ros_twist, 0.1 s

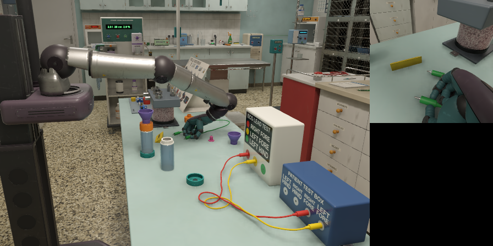R 539 109 -3, -44 -30 -84, -56 83 0, 2, tips 17 33 107, 18 58 108, 7 43 74, -10 40 66, -21 39 59. Base. Camera 261 -1123 486, 20 93 -31, 98 -21 0

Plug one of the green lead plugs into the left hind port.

twist: {linear: {x: 0.000, y: 0.000, z: 0.000}, angular: {x: 0.00, y: 0.00, z: 0.00}}
gripper: {position: 0.000}
thumb: {thumb_x: 0.010, thumb_y: 0.021, thumb_z: -0.021}
index: {index_x: 0.010, index_y: -0.031, index_z: -0.020}
middle: {middle_x: 0.000, middle_y: 0.000, middle_z: -0.020}
ring: {ring_x: 0.000, ring_y: 0.000, ring_z: -0.010}
little: {little_x: 0.000, little_y: 0.007, little_z: -0.024}
cmd_vel: {linear: {x: 0.000, y: 0.000}, angular: {z: 0.00}}
